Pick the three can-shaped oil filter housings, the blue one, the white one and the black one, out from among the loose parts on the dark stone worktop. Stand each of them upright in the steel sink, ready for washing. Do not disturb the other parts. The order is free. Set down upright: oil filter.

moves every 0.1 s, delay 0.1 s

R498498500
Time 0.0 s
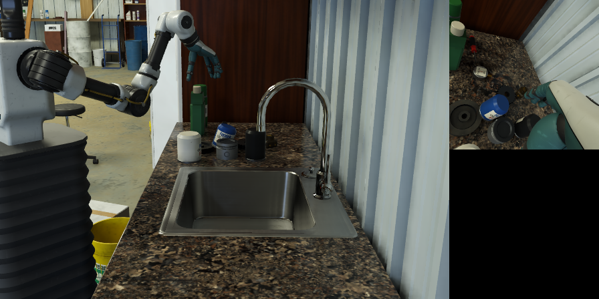C518 R476577701500600500572500569096t515488623i521606624m504606625r487607622l472604602e419592662

R499499500
R503500502
R510504504500502499500
R518508505499503499500
R526512506499503499500
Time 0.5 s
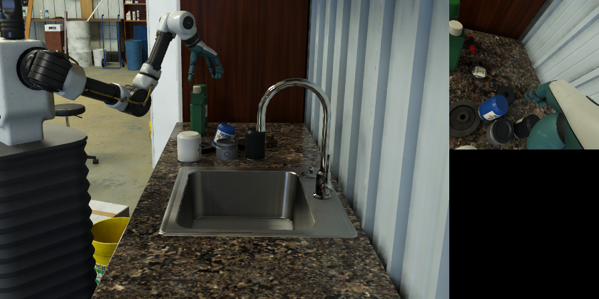C518 R479578702500600500573500568096t515488623i521606624m504606625r487607622l472604602e420592662

R532516507499504499500
R537520506500505499500
R540525503500506499500
R542528500500507499500
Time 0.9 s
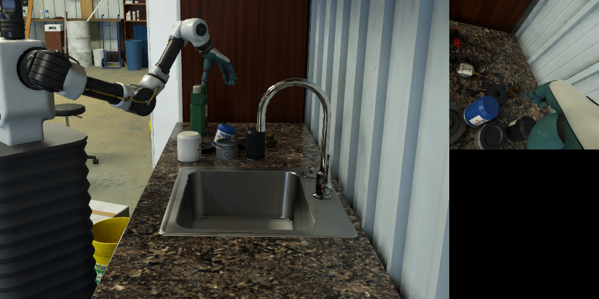C518 R492585704501600498577501564096t515488623i521606624m504606625r487607622l472604602e425590658

R541530497500507499500
R541531494501507499500
R537531490501506499500
R533530488501506500500
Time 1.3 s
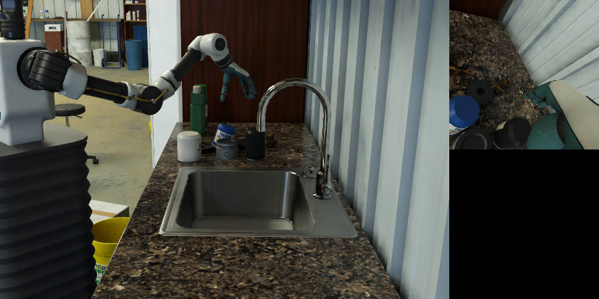C518 R510598703500600498583501556096t515488623i521606624m504606625r487607622l472604602e432588653

R527526488502506500500
R521521488502505500500
R514515490501504499500
R508508494
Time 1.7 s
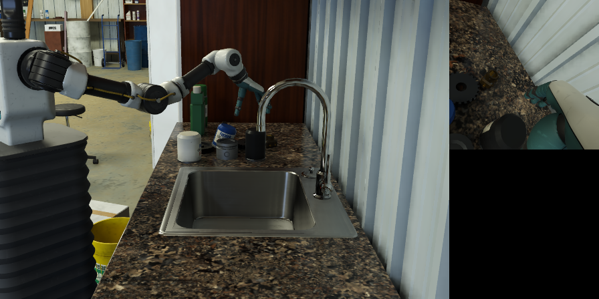C518 R522610698499600500587501550096t515488623i521606624m504606625r487607622l472604602e436587649

R502502498
hold
R498498500500500500500
hold
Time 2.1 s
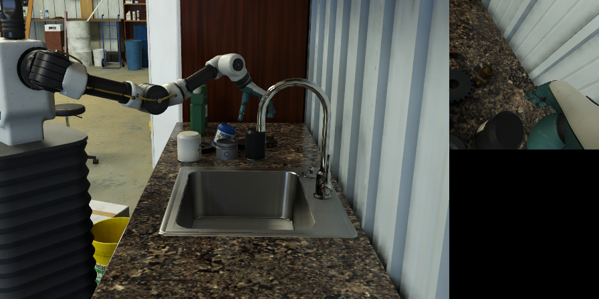C518 R525613697500600500588500548096t515488623i521606624m504606625r487607622l472604602e437587648

hold
R499507499
R499520500
R498531500
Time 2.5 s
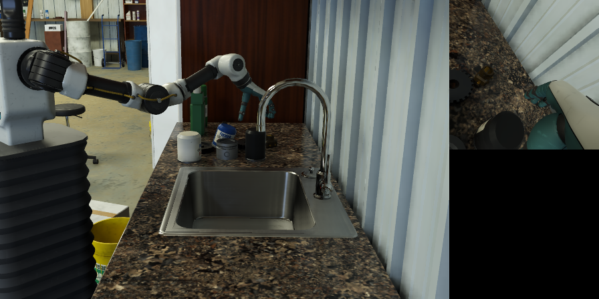C518 R525614697500600500588500548096t515488623i521606624m504606625r487607622l472604602e437587648

R499534500
R499530500
R499524500
R498514500
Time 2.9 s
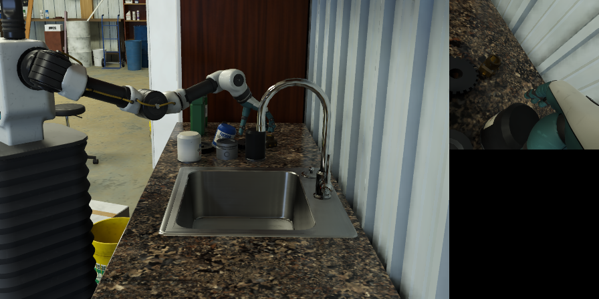C518 R525628697500600500588501548096t515488623i521606624m504606625r487607622l472604602e436592646

hold
hold
hold
hold
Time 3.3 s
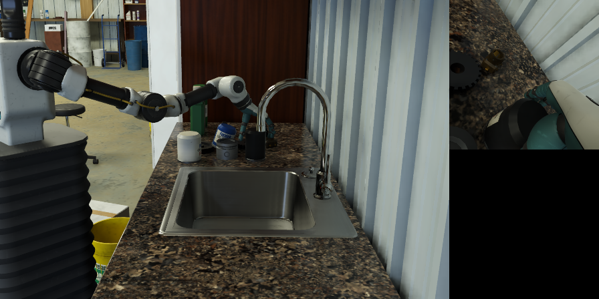C518 R525632697500600500588500548096t515488623i521606624m504606625r487607622l472604602e435593646

hold
R498497500
R497496500
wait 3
Rt500504501i500496501m500495500r500495500l500497502
Rt500512501i500488501m500488500r500488500l500491505
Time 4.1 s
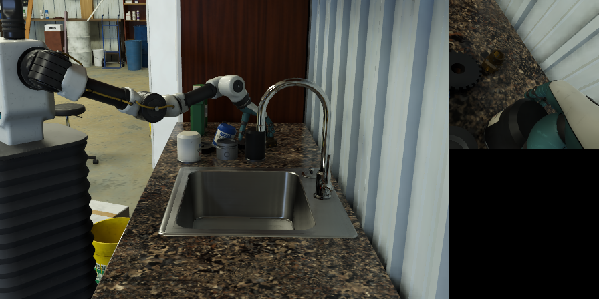C518 R525631697500600500588500548096t515488623i521606624m504606625r487607622l472604602e435593646

Ri500486501m500488500r500488500
Rt500512500i500489500m500488500r500488500l501491504
Rt500511500i500499500m500488500r500489500l501490503
R498498499t500506501i500499500m500501500r500497500l500497501
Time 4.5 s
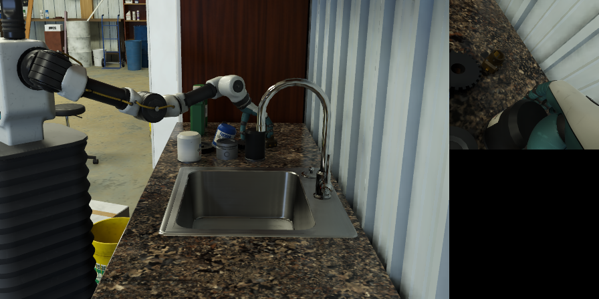C518 R525631697500600500588500548076t515501624i521591626m504593625r488593622l472595607e435593646

Rt500517501i500493501m500499500
R498497500t501530498i499485500m500495499
R499488500t501530497i499484500m500491499
R499476500t501530496i499481499m500487499r500498500l500497501
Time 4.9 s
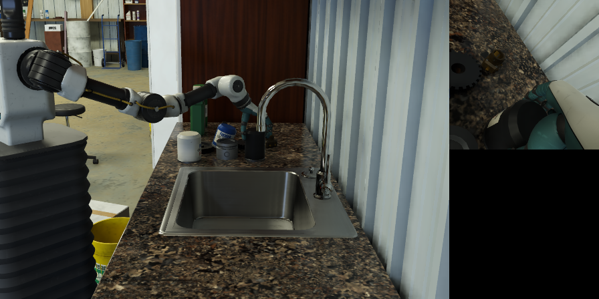C518 R525631697500600500588500548070t515507625i521591626m504593625r487589622l472591608e435594646

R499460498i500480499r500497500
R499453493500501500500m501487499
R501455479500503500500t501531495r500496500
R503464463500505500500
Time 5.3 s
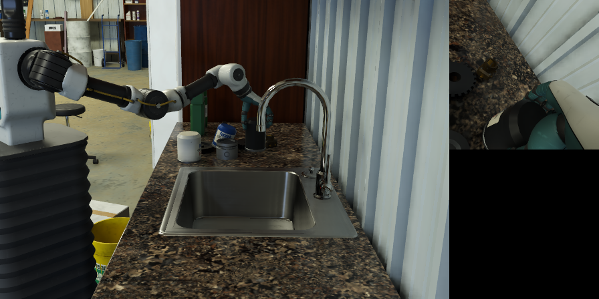C518 R525619696500600500588500548069t515507625i522590626m504592625r487588622l472589609e436590646

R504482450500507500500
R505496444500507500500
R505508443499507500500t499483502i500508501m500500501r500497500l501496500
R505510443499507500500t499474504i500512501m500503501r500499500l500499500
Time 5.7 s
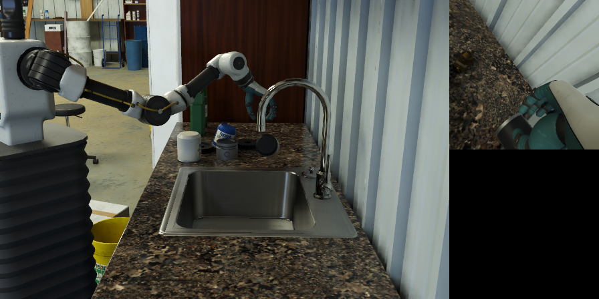C518 R527610677500600500592500540026t516535621i521572625m504581624r487585622l472589609e440596636

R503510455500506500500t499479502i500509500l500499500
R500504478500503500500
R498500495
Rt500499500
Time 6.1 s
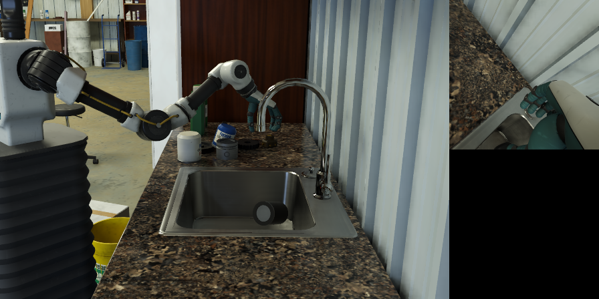C518 R529614659500600500595500532057t515511624i521583626m504583625r487584622l472586609e441603623

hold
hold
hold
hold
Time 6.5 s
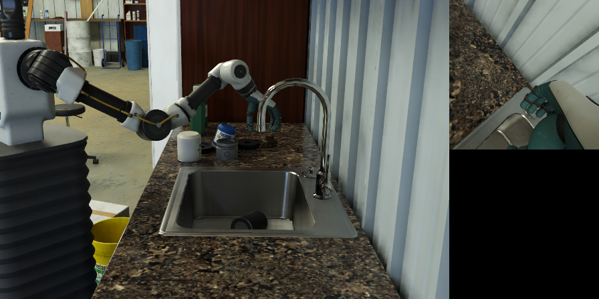C518 R529614660500600500595500532059t515510624i521583625m504583625r487584622l472586609e441603623

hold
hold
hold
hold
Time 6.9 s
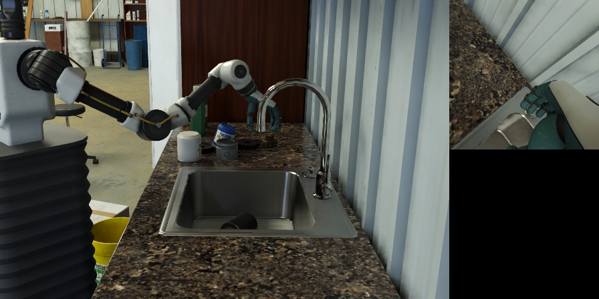C518 R529614659500600500595500532059t515510624i521583625m504583625r487584622l472586609e441603623

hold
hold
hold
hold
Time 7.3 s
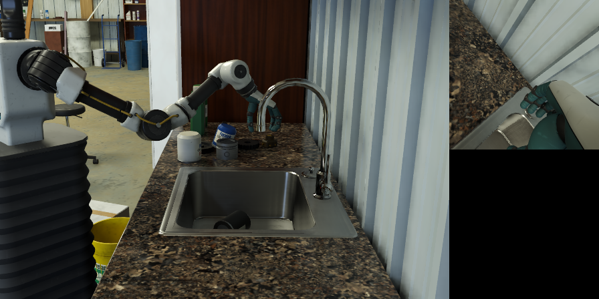C518 R529614659500600500595500532059t515510624i521583625m504583625r487584622l472586609e441603623

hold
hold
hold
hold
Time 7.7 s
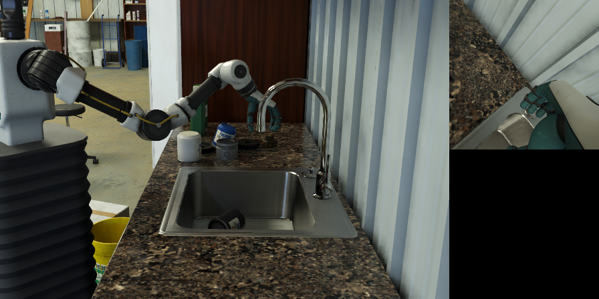C518 R529614659500600500595500532059t515510624i521583625m504583625r487584622l472586609e441603623

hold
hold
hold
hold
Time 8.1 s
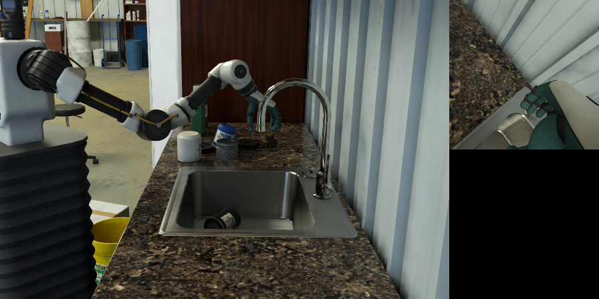C518 R529614659500600500595500532059t515510624i521583625m504583625r487584622l472586609e441603623

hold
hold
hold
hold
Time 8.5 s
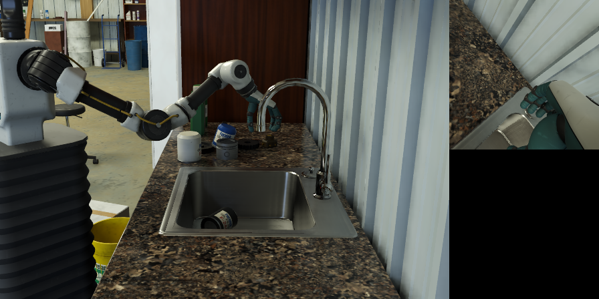C518 R529614659500600500595500532059t515510624i521583625m504583625r487584622l472586609e441603623

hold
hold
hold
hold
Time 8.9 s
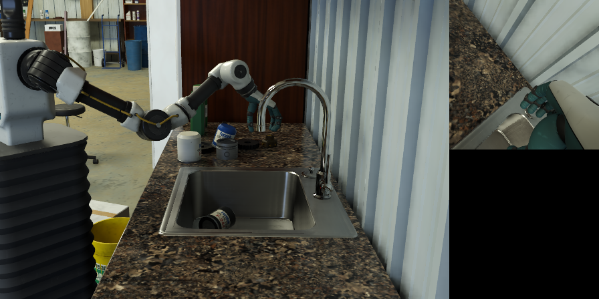C518 R529614659500600500595500532059t515510624i521583625m504583625r487584622l472586609e441603623

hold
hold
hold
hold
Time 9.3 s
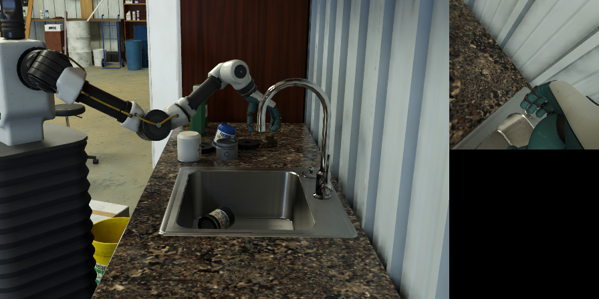C518 R529614659500600500595500532059t515510624i521583625m504583625r487584622l472586609e441603623

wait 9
R496500498499497499500t500491500i500510500m500510500r500510500l501506499
R494503495498493497500t500479499i500521499m500521500r500519500l500515495
R492506492497489496500i500519499m500520500l500514494
R491508490497486495500t500488498i500511498r500509499l499511495
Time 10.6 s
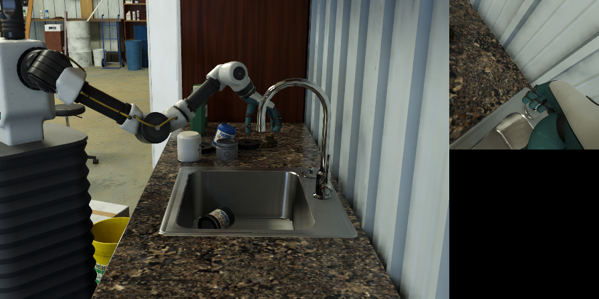C518 R528616658503600498592498539090t515495625i521600625m504599626r487598622l473597606e441605621

R490509488497484494500r500506500
R488511487496483494500i500501500
R488511487495483494500
R488511487495482494500
